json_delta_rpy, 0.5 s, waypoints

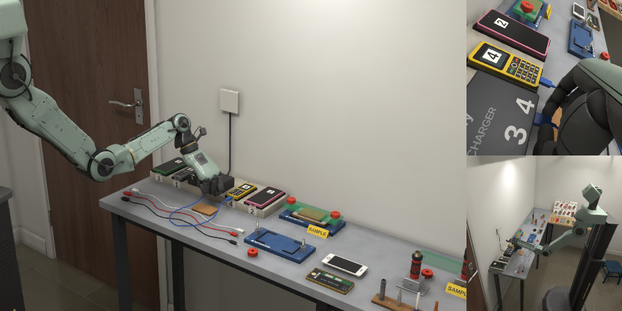R 645 -292 839, 15 2 -99, -40 -92 -8, 1, tips 19 41 128, 24 69 130, 8 54 76, -14 52 68. Base. Camera -976 -1083 1728, 85 37 -38, 40 -92 0

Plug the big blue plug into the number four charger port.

{"arm": {"position": {"x": 11.5, "y": -3.1, "z": 0.7}, "rotation": {"roll": -0.4, "pitch": -0.1, "yaw": 1.3}, "grip": 0.00, "thumb": {"thumb_x": 7.8, "thumb_y": 27.0, "thumb_z": -16.1}, "index": {"index_x": 6.2, "index_y": -25.6, "index_z": -17.8}, "middle": {"middle_x": 0.0, "middle_y": 0.0, "middle_z": -0.1}, "ring": {"ring_x": 0.0, "ring_y": 0.0, "ring_z": -0.1}}}
